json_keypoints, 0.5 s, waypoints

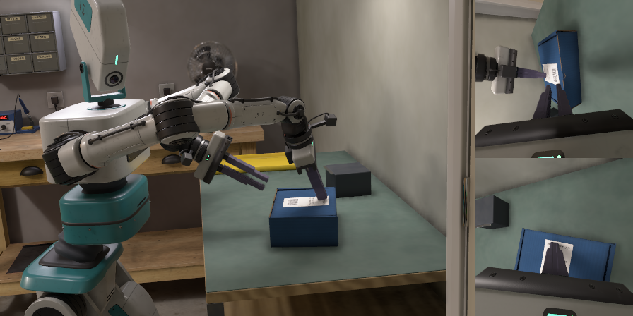R 621 -39 91, 26 34 -90, 3 -94 -34, 0. L 470 -23 124, 87 0 -50, -50 1 -87, 14. Base. Camera 625 -1552 548, -14 96 -23, 99 12 -7
{"right": {"points": [589.6, -79.4, 199.7, 620.7, -29.3, 94.7, 621.3, -48.1, 87.8]}, "left": {"points": [366.3, -22.9, 184.4, 461.7, -23.3, 109.7, 478.7, -23.6, 139.1]}, "base": [0.0, 0.0, 0.000]}

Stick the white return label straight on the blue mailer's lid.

{"right": {"points": [589.9, -78.9, 195.0, 620.7, -28.7, 89.9, 621.4, -48.7, 82.6]}, "left": {"points": [371.7, -12.8, 200.3, 460.7, -13.8, 118.0, 480.0, -13.8, 146.0]}, "base": [0.0, 0.1, 0.000]}
